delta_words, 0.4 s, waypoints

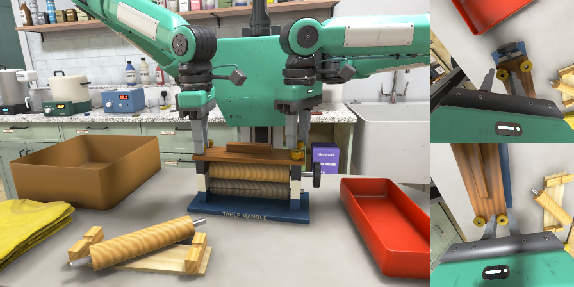R -40 184 611, 1 100 1, -24 1 -97, 25. L 168 183 607, 0 100 1, -73 0 -68, 35. Base. Camera 334, -1 29 96, 100 5 0

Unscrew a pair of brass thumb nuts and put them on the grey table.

R left 1 up 1 ccw 43 close 4 L right 0 cw 56 B500500500
